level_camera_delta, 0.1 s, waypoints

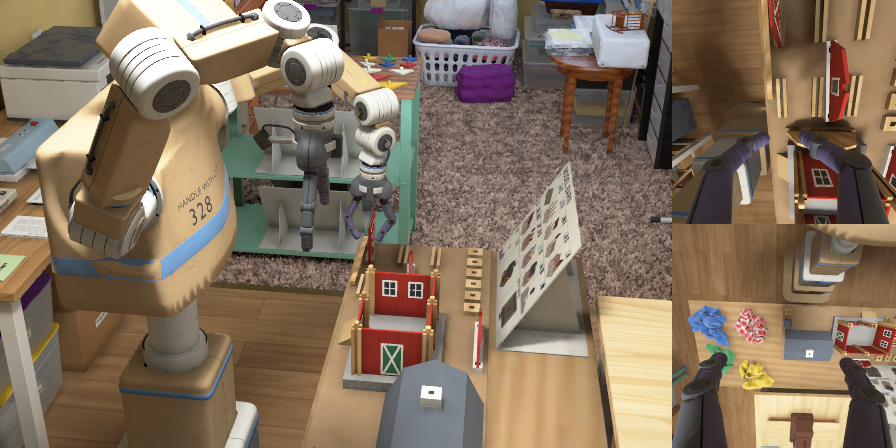R -38 646 1262, 0 100 0, 16 0 99, 126, tips 0 -74 146, 0 74 147. L 58 1014 1897, -7 100 0, 99 6 -15, 33, tips 0 26 146, 0 -24 147. Base. Camera 1181, -1 46 89, 100 1 0

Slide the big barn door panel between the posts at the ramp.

R500500500500500500500 L502505530501500500501t500501499i500500500 B500500501
